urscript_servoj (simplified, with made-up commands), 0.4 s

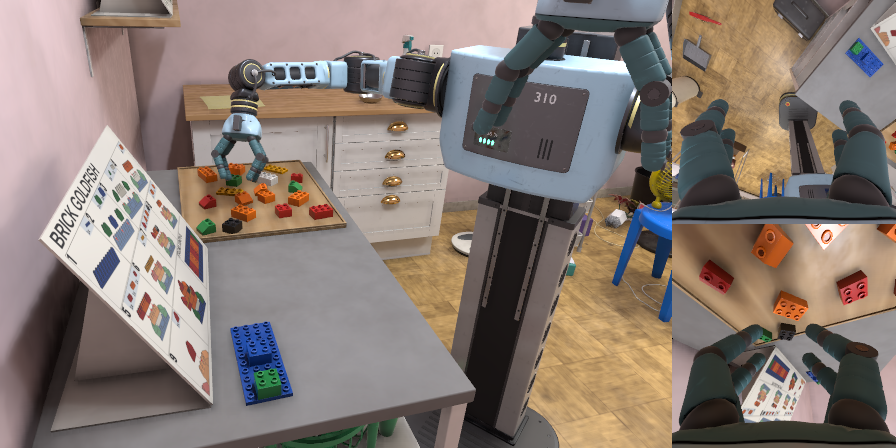R joints 102 129 -99 110 -76 76 38, 290 -539 106, 38 24 -89, -52 86 1, 44, tips 18 -30 131, 19 30 131, -19 29 131, -19 -30 131. L joints 127 6 -112 26 -58 115 -69, 558 164 406, 0 0 -100, 0 -100 0, 112, tips 19 66 131, 19 -66 131, -19 -66 131, -19 66 131. Torso joints 680. Base. Camera 997 248 511, -72 -52 -45, -60 80 4
right: servoj([1.7738, 2.2464, -1.7290, 1.9185, -1.3262, 1.3197, 0.6712])
right: rq_move(155)
right: set_thumb([0.018, -0.030, 0.131])
right: set_index([0.019, 0.030, 0.131])
right: set_middle([-0.019, 0.029, 0.131])
right: set_ring([-0.019, -0.030, 0.131])
left: servoj([2.2123, 0.1008, -1.9582, 0.4583, -1.0046, 2.0100, -1.2121])
left: rq_move(0)
left: set_thumb([0.019, 0.066, 0.131])
left: set_index([0.019, -0.066, 0.131])
left: set_middle([-0.019, -0.066, 0.131])
left: set_ring([-0.019, 0.066, 0.131])
set_torso([0.680])
set_base([0.000, 0.000, 0.0000])

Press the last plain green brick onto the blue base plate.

right: servoj([1.7803, 2.3128, -1.7080, 1.5086, -1.2849, 1.4261, 0.3221])
right: rq_move(156)
right: set_middle([-0.019, 0.030, 0.131])
left: servoj([2.2101, 0.0921, -1.9596, 0.4409, -1.0065, 2.0150, -1.2202])
set_torso([0.679])
set_base([0.000, 0.000, 0.0003])
